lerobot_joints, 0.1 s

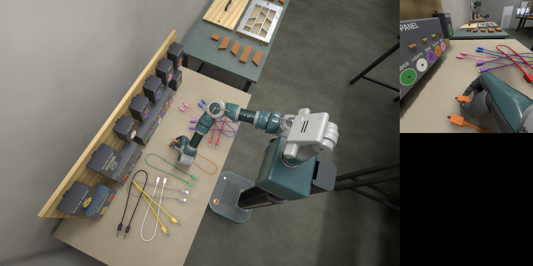R joints 79 2 -125 79 -127 97 23, 566 -34 19, 63 -8 -77, -14 -99 0, 1, tips 15 35 124, 16 57 125, 6 45 63, -10 41 57, -22 41 52. Torso joints 782. Base. Camera 339 364 1211, 9 -39 -91, -91 -40 9
{"j1.pos": 78.7, "j2.pos": 2.4, "j3.pos": -125.0, "j4.pos": 79.5, "j5.pos": -126.7, "j6.pos": 96.9, "j7.pos": 23.1, "grip.pos": 1, "thumb_x.pos": 14.8, "thumb_y.pos": 35.2, "thumb_z.pos": 123.6, "index_x.pos": 16.4, "index_y.pos": 57.4, "index_z.pos": 125.2, "middle_x.pos": 6.3, "middle_y.pos": 45.0, "middle_z.pos": 63.3, "ring_x.pos": -10.2, "ring_y.pos": 41.5, "ring_z.pos": 56.7, "little_x.pos": -21.5, "little_y.pos": 40.8, "little_z.pos": 51.6, "t1.pos": 782.3, "forward.pos": 0.0, "left.pos": 0.0, "turn_left.pos": 0.0}

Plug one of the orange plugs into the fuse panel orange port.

{"j1.pos": 81.7, "j2.pos": 4.8, "j3.pos": -124.1, "j4.pos": 83.8, "j5.pos": -125.7, "j6.pos": 98.3, "j7.pos": 22.9, "grip.pos": 0, "thumb_x.pos": 20.7, "thumb_y.pos": 67.2, "thumb_z.pos": 108.6, "index_x.pos": 22.3, "index_y.pos": 25.5, "index_z.pos": 107.3, "middle_x.pos": 6.3, "middle_y.pos": 45.2, "middle_z.pos": 62.2, "ring_x.pos": -10.4, "ring_y.pos": 41.7, "ring_z.pos": 56.7, "little_x.pos": -21.3, "little_y.pos": 41.5, "little_z.pos": 50.9, "t1.pos": 782.4, "forward.pos": 0.0, "left.pos": 0.0, "turn_left.pos": 0.0}
